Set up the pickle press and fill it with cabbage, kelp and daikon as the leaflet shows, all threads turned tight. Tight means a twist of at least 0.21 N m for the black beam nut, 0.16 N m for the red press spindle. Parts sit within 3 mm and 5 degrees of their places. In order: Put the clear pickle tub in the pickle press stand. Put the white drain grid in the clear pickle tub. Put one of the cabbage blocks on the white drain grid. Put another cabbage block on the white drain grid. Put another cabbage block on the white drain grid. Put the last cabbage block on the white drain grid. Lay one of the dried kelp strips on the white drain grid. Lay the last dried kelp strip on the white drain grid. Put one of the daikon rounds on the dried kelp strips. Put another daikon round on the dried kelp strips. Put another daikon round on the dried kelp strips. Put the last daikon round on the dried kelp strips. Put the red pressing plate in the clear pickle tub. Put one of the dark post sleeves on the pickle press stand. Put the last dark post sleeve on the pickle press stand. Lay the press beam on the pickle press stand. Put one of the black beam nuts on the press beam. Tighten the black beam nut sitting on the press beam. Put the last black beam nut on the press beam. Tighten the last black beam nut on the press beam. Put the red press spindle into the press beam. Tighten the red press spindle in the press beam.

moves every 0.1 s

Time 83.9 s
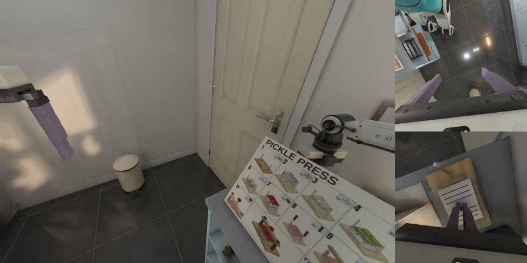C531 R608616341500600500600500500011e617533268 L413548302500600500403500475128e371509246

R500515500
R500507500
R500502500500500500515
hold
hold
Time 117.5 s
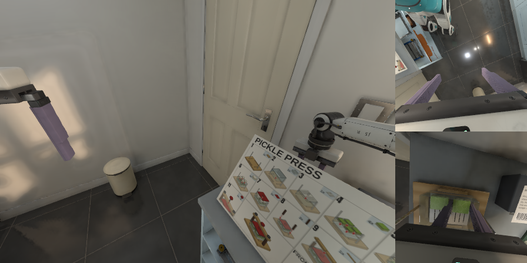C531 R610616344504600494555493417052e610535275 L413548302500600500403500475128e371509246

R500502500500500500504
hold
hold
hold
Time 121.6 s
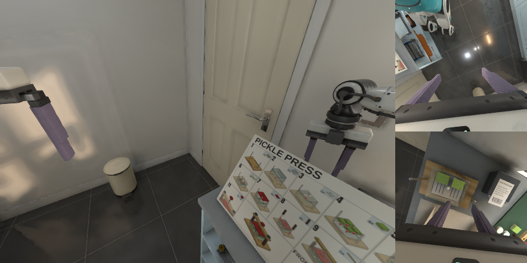C531 R604589331504600493572492431066e618522263 L413548302500600500403500475128e371509246

B500500489
B500500477
R502501500 B500500465
R502501499 L501500501 B500500454
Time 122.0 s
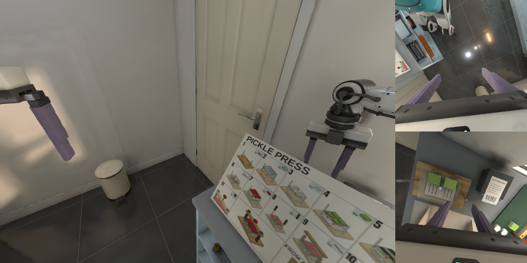C531 R604589331505600493572492431066e618522263 L413548302500600500403500475128e371509246

L501500501 B500500445
B500500437
L501500500 B500500431
R501500500 B500500427
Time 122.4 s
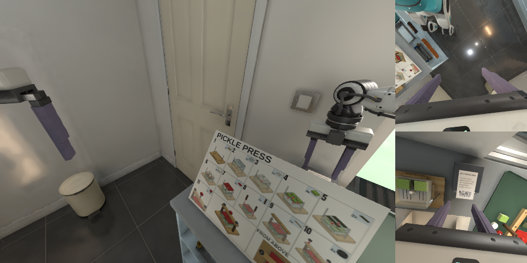C531 R604589331504600493572492431066e618522263 L413548302500600500403500475128e371509247

B500500425
B500500425
B500500426
B500500430
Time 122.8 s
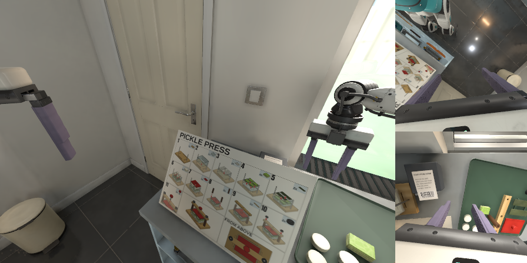C531 R604589331504600493572492431066e618522263 L413548302500600500403500475128e371509247

B500500436
B500500443
B500500452
R499499500 B500500463
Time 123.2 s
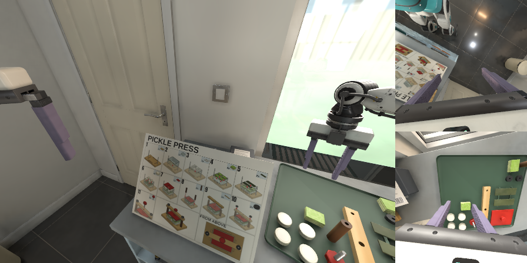C531 R604589331504600493572492431066e618522263 L413548302500600500403500475128e371509247

B500500474
L499500499 B500500485
R498500501 L498500499
hold
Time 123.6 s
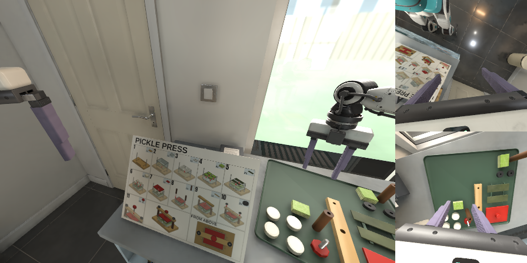C531 R604589331504600493572492431066e618522263 L413548302500600500403500475128e371509247

hold
hold
hold
R497510496501498501500
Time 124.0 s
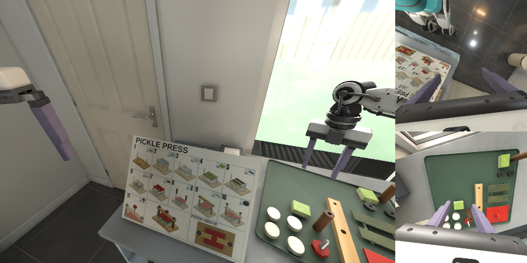C531 R603589332504600493572492431066e618522263 L413548302500600500403500475128e371510246

R493522492501495501500
R490534487502492502500
R487542484503490502500
R486546482503489502500
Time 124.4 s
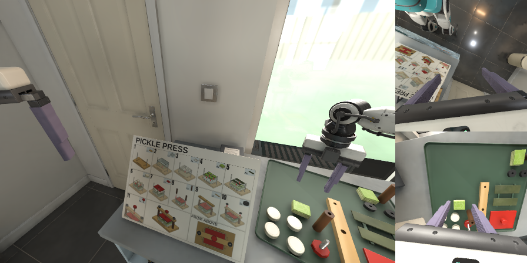C531 R599603326503600496579495439066e623527259 L413548302500600500403500475128e371509246

R486543483503490503500
R489533487502492503500
R493521491501495501500
R496510496501498500500
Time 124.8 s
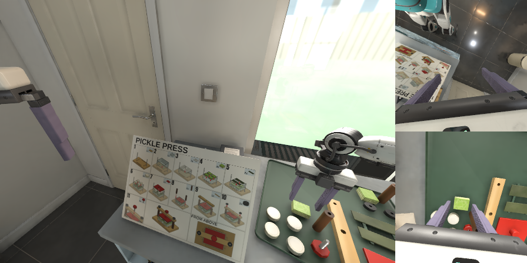C531 R594617321501600500586499449066e626533255 L413548302500600500403500475128e371509246

hold
R500500500500500501500
hold
hold
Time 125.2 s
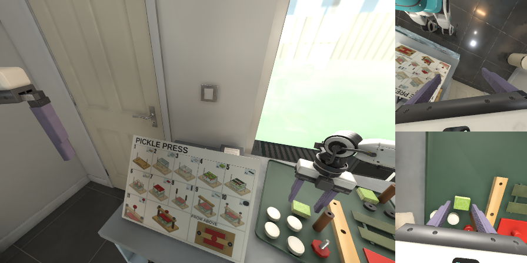C531 R594618320500600500586500450066e626533255 L413548302500600500403500475128e371509246

hold
hold
R501504500
R502508499
R502511499e499501502
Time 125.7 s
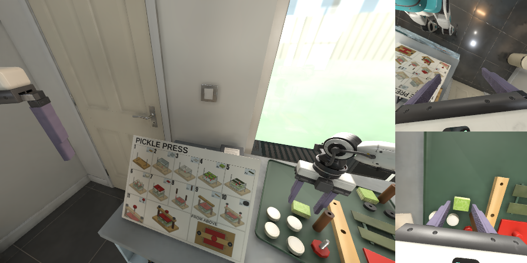C531 R594621320500600500586500450066e626534255 L413548302500600500403500475128e371509246

R501512499e499501502
R500510500e499501502
R500508500
hold
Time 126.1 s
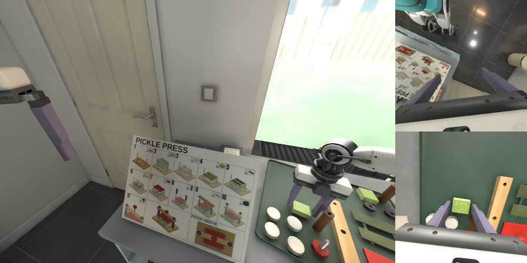C531 R595625320500600500586500450066e626534255 L413548302500600500403500475128e371509246

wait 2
R500500500
R500500500500500500497
hold
R500500500500500500496
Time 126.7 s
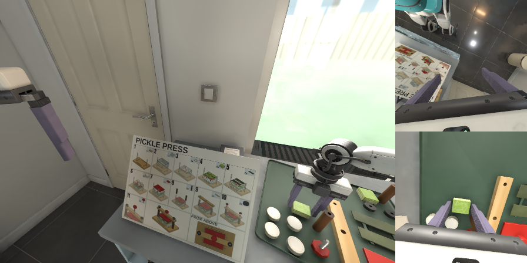C531 R595625320500600500586500450062e626534256 L413548302500600500403500475128e371510246

R500500500500500499497
hold
R500500500500500500497
hold
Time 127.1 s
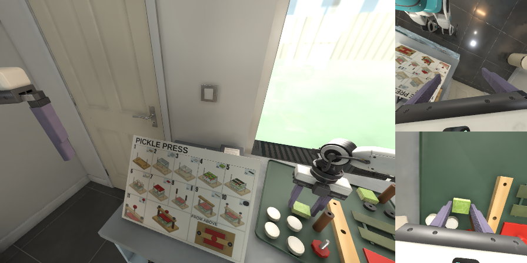C531 R595625320500600500586500450057e625534256 L413548302500600500403500475128e371510246

R500500500500500500497
hold
R500500500500500500497
hold
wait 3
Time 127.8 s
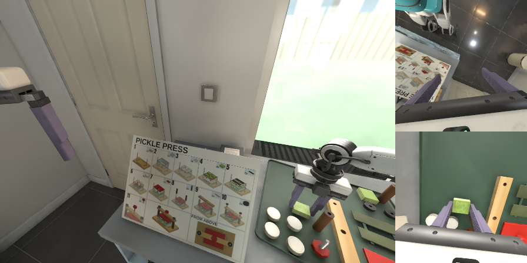C531 R595625320500600500586500450052e626534256 L413548302500600500403500475128e371510246

R501489501500502500500
R503477504501505501500
R506466509501509501500
R509459514501512501500
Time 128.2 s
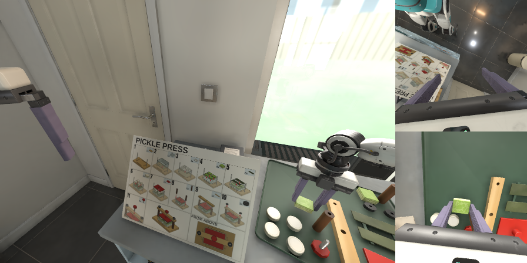C531 R596616322500600501582501443052e626532254 L413548302500600500403500475128e371510246

R511455518501514501500
R513455519501515501500
R513456519501514501500
R512460518501512501500e492484507
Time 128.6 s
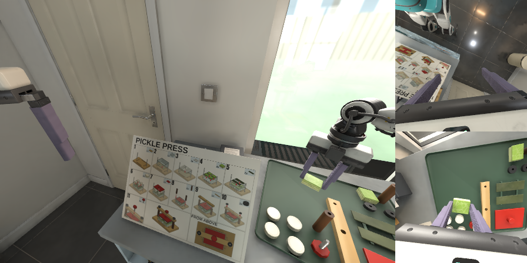C531 R602596330498600503568504427052e624527256 L413548302500600500403500475128e371510246

R509471514501509500500
R506481509501507500500
R503491504
hold
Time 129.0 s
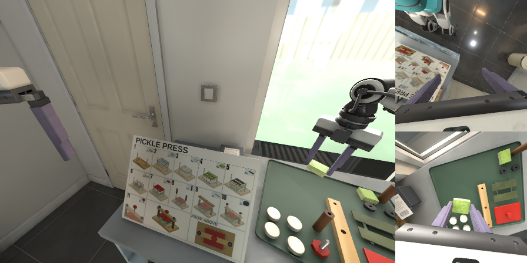C531 R604586334498600504560505420052e622523258 L413548302500600500403500475128e371509246

hold
R500500500
hold
B500500503
B500500510
B500500521
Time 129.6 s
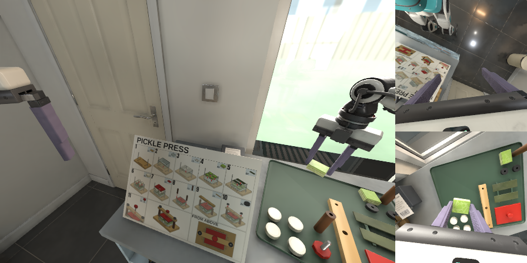C531 R604587334498600504560505420052e622523258 L413548302500600500403500475128e370509246

R499500501 B500500532
L499500499 B500500542
B500500551
R499500500 L499500499 B500500560
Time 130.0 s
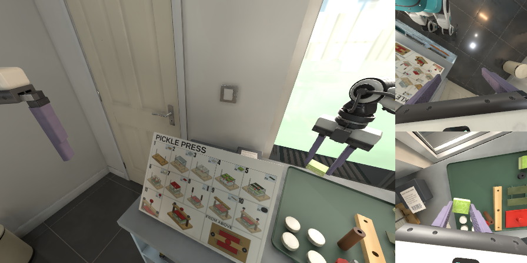C531 R604587334498600504560505420052e622523258 L413548301500600500403500475128e370510246

B500500566
R499499501 B500500571
B500500575
B500500577
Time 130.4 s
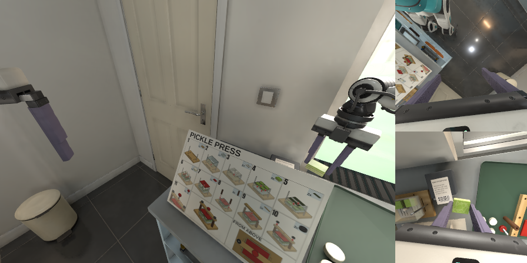C531 R604586335498600504560505420052e622523259 L413548301500600500403500475128e370510246

B500500577
B500500576
B500500573
B500500569
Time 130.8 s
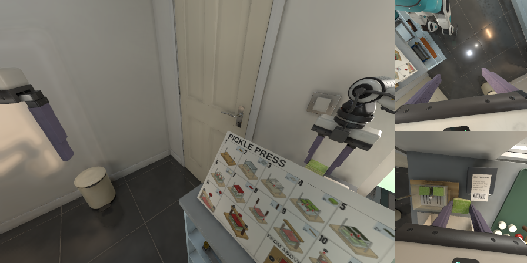C531 R604586335498600504560505420052e622523259 L413548301500600500403500475128e370510246

B500500563
L500500500 B500500556
B500500547
R501500499 B500500537
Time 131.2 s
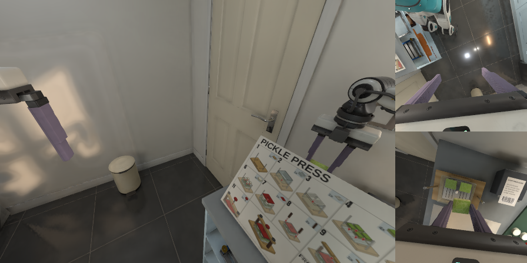C531 R604586335498600504560504420052e622523259 L413548301500600500403500475128e370510246

B500500527
L501500501 B500500517
R501500499
hold
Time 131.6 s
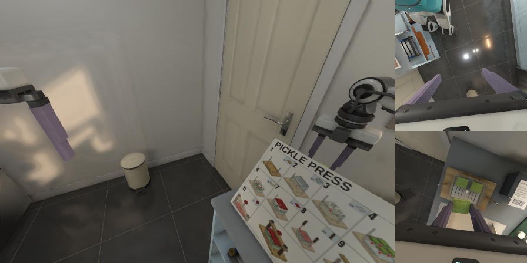C531 R604586334498600504560505420052e622523258 L413548302500600500403500475128e371510246

L501500500
hold
L500500500
hold
hold
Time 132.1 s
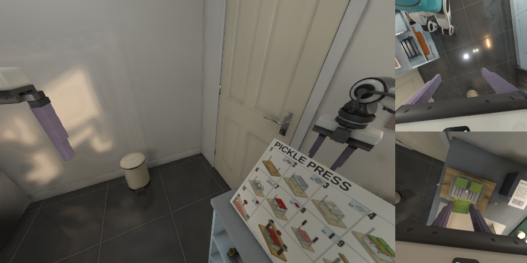C531 R604586334498600504560505420052e622523258 L413548302500600500403500475128e371510246

R500508502500503500500
R499517505500506501500
R499525508501508501500
R499528509501510501500
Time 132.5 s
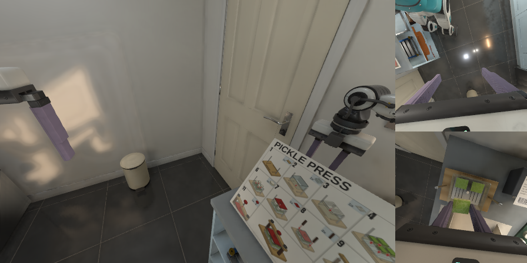C531 R604593336497600505554506416052e622525259 L413548302500600500403500475128e371510246

R499523507501508501500
R499516505501506501500
R499508503
hold
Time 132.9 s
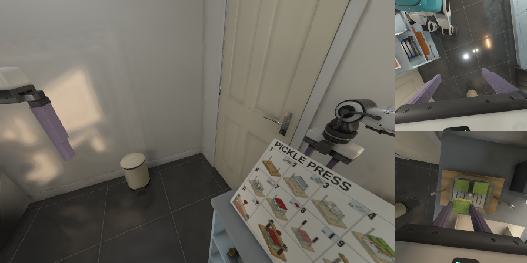C531 R604601339497600506545507411052e621528261 L413548302500600500403500475128e371510246

hold
hold
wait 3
R500502500
R501504500
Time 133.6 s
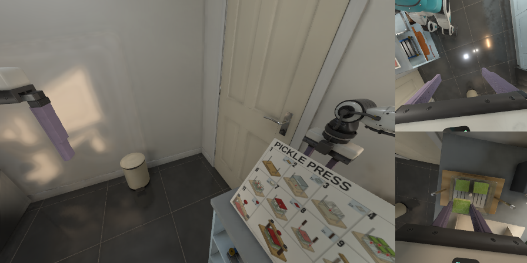C531 R604601339497600506545507411052e621528261 L413548302500600500403500475128e371510246

R501508500
R500512500
R499515501
R499518501
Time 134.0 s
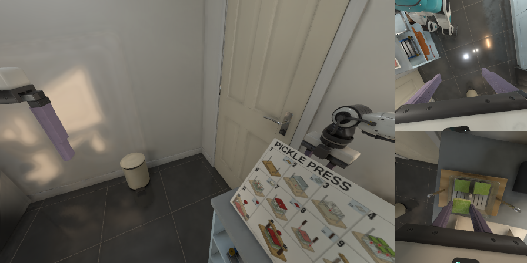C531 R604606339497600506545507411052e621530262 L413548302500600500403500475128e371510246

R499522501
R500525501
R500521502
R500514501
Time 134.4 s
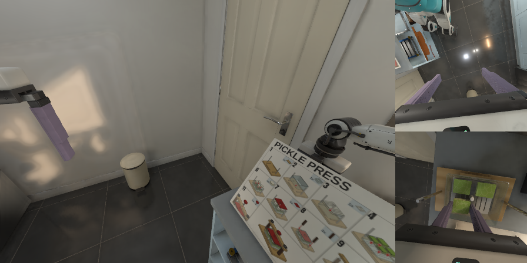C531 R604616339497600506545507411052e621533263 L413548302500600500403500475128e370510246

R499506500
R500501500500500499503
hold
R500500500500500500500
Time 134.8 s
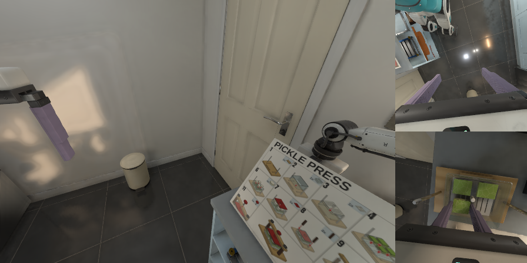C531 R604617340497600506546507411052e620534264 L413548302500600500403500475128e371510246

R500500500
hold
hold
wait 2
R500498500502500501500
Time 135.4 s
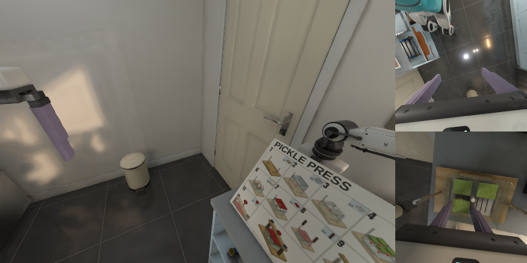C531 R604617340497600506545507411055e620534263 L413548302500600500403500475128e371510246

R499497500504500502500
R500497500504500503500
R500497500504500502500
R500498500504500502500
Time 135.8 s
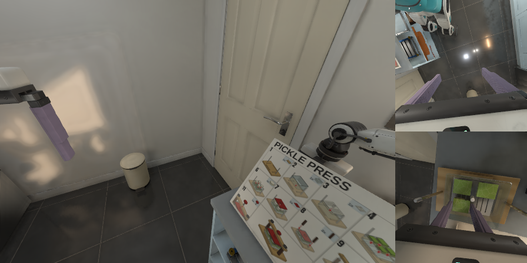C531 R604616340494599512545513412055e623534259 L413548302500600500403500475128e371510246

R500498500503500502500
hold
hold
R500500500500500500493
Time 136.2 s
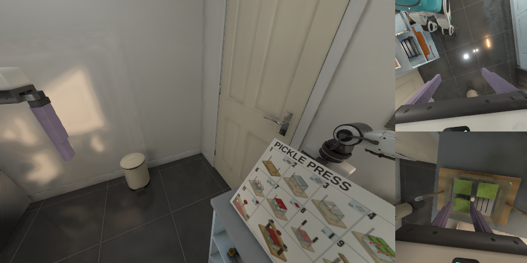C531 R604616340492599515545517412055e624534258 L413548302500600500403500475128e371510246

hold
hold
hold
hold
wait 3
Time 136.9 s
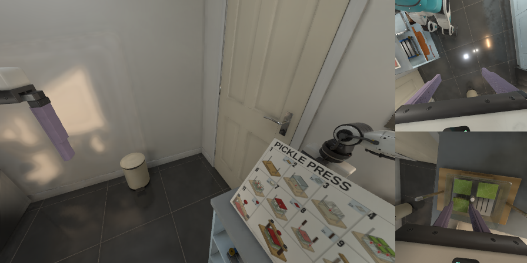C531 R604615339492599515545517412048e624534257 L413548302500600500403500475128e371510246

R501492499
R501482497e502492495
R502472496e503489492
R504467494500501500500e503489493
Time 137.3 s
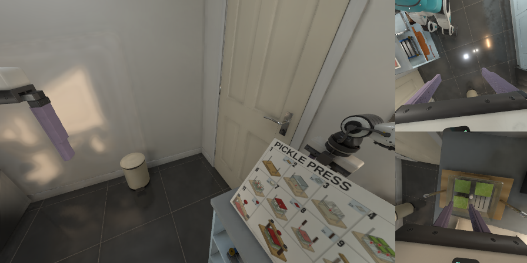C531 R604606338492599515545517412048e625532256 L413548302500600500403500475128e371510246

R511468493498507500500
R519472492497513501511
R527476490496517502500
R533480487496518501500
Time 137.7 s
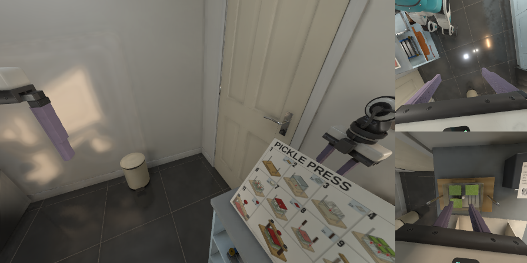C531 R616593333494599512522513403048e627528250 L413548302500600500403500475128e371510246

R537482486496518501500
R538484486496519501500
R536487487497518500500
R534492487497516500500
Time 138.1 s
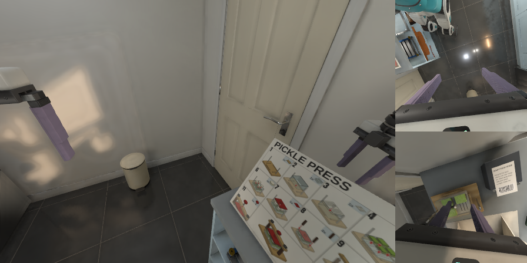C531 R630588328495599509498509400059e629528247 L413548302500600500403500475128e371510246

R526499491498513500500
R515505495498509499500
R507505497
hold
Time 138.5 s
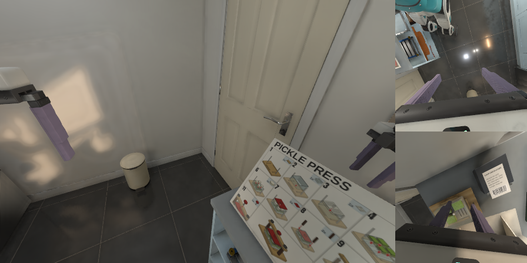C531 R636589325496600507487507401059e629528246 L413548302500600500403500475128e371510246

R500500500500500500500
hold
B499500500
B491500504
B477500512
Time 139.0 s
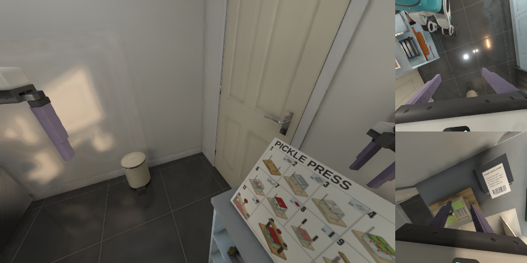C531 R636589325496600507487506401059e629528246 L413548302500600500403500475128e371509247

B462499520
B451499525
R499499499 B446499527
L500500499 B446499527
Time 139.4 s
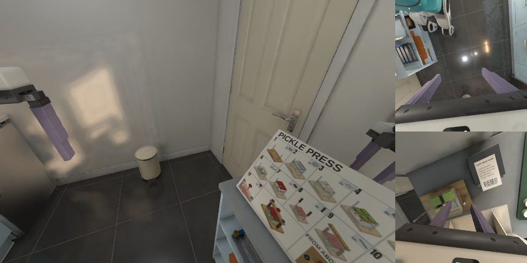C531 R636589326496600507487507401059e630528248 L413548302500600500403500475128e371510251

B452499525
B463499520
R501501501 L501500502 B478499512
L501501504 B491500502
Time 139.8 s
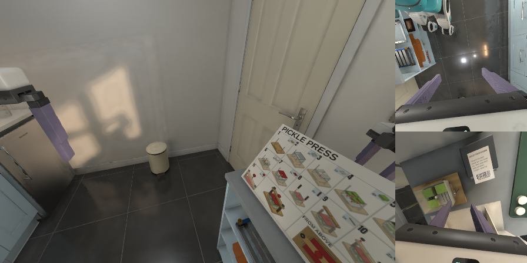C530 R636589326496600507487507401059e629528247 L413548302500600501403500475128e371510247

R501502502 B493500488
B485500471
R502499497 L501499498 B474501456
B466502444
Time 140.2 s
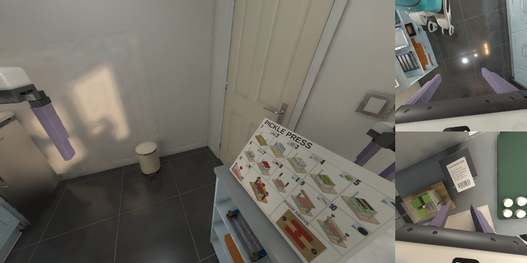C531 R636589325496600507487506401059e628528251 L413548302500600500403500475128e370509246

R501499498 L501499499 B461502437
B460502436
R500500499 B462502439
B468502448
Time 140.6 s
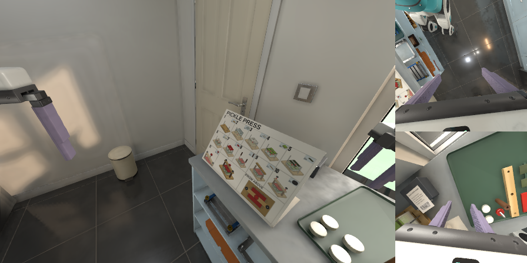C531 R636589325496600507487507401059e629529251 L413548302500600500403500475128e370509246

R499500501 B476501461
R498500503 L498501501 B487501477
B498500489
R498501503 B510500486
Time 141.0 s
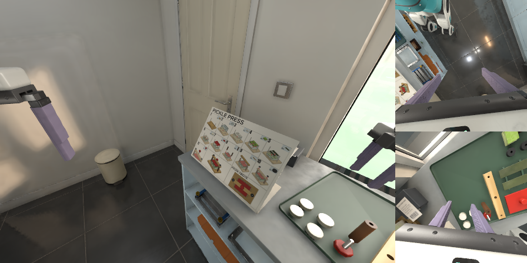C530 R636589325496600508487507401059e629529246 L413548302500600501403500475128e371510246

R500501502 B521499471
B531499454
R502502500 B538498442
R501501499 B542498436
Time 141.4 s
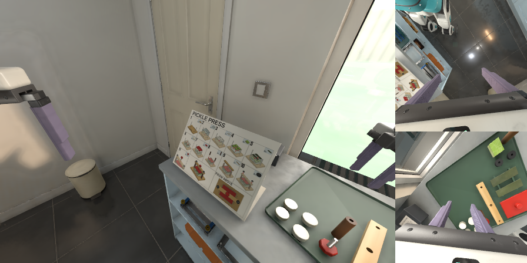C531 R636589325496600507487507401059e628528247 L413548302500600500403500475128e370510241

L501500501 B542497436
B538498441
B531498451
B522499466
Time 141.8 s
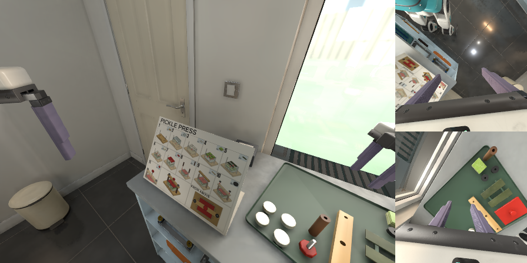C531 R636589325496600507487507401059e629528246 L413548302500600500403500475128e370509243

R499499500 L499500498 B510500484
R498499501 L498500497
hold
hold
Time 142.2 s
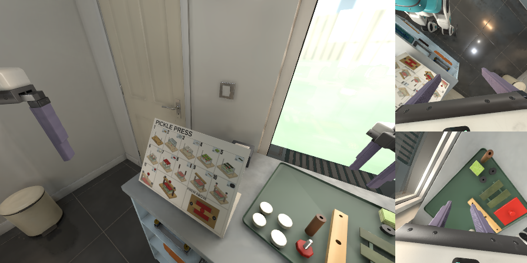C531 R636589326496600507487507401059e629528247 L413548302500600500403500475128e371510247

hold
hold
hold
R506505497500503500500
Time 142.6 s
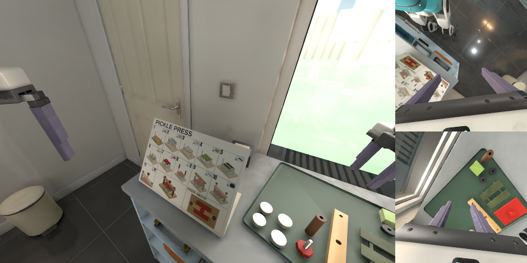C531 R636589325496600507487507401059e629528246 L413548302500600500403500475128e371510247

R514512494499507500500
R522520490498512500500
R527525488498514500500
R530527487498516500500
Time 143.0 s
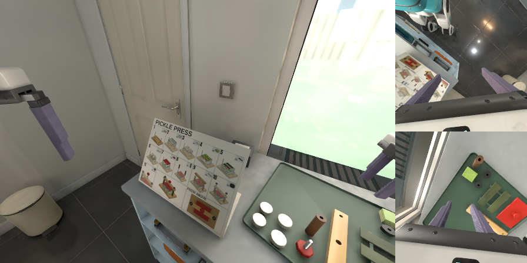C531 R646599321497600505469504405059e630531244 L413548302500600500403500475128e371510246

R531528486497517499500
R532528487497517499500
R531528487498517499500
R530527487498516499500
